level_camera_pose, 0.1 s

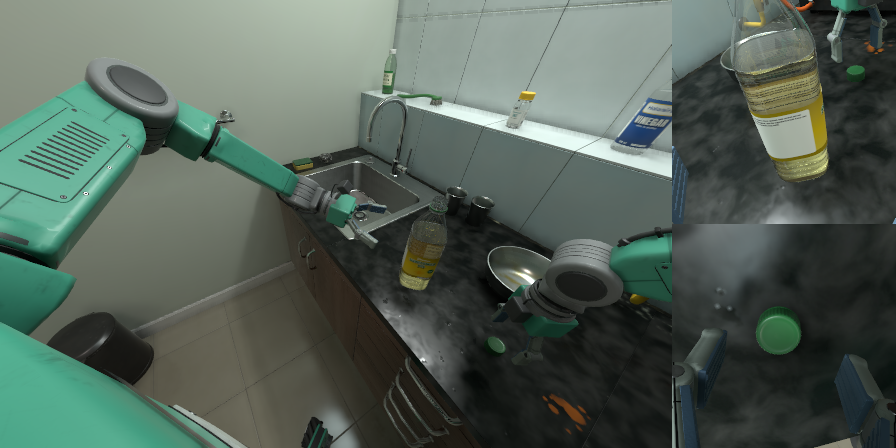R 355 477 202, 0 100 0, -6 0 -100, 71. L 113 366 425, 92 26 -30, -31 0 -95, 116. Base. Camera 539, 0 65 76, 100 0 0
R589619300500600500494500400071 L528591356592526470469500405116 B500500500

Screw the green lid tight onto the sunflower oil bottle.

R589625301500600500495500400062 L528592356
